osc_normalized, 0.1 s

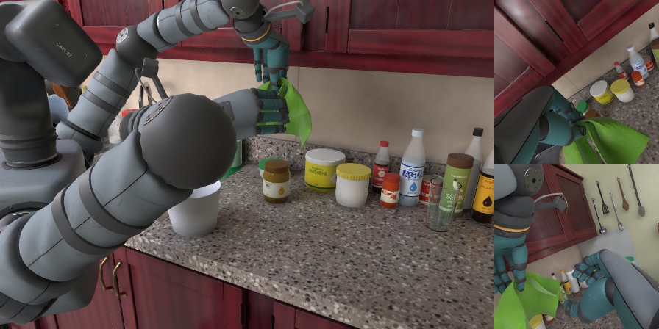R 426 24 1289, 73 59 -33, 67 -57 47, 40, tips 15 19 124, 21 74 125, 4 74 125, -12 75 122, -28 77 109. L 500 148 1315, 17 19 -97, -63 -73 -25, 0, tips 15 -36 126, 23 -50 126, 4 -51 127, -13 -48 122, -27 -49 109. Camera 207 -602 1448, 27 89 -36, 96 -29 0

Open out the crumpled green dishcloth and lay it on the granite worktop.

[0.004, 0.035, 0.010, 0.025, -0.009, -0.073, 0.17, 0.000, 0.000, 0.000, 0.000, 0.000, 0.000, 0.000, 0.000, 0.000, 0.000, 0.000, 0.000, 0.000, 0.000, 0.000, 0.008, 0.004, 0.003, -0.001, -0.002, 0.053, 1.00, 0.000, 0.000, 0.000, 0.000, 0.000, 0.000, 0.000, 0.000, 0.000, 0.000, 0.000, 0.000, 0.000, 0.000, 0.000]
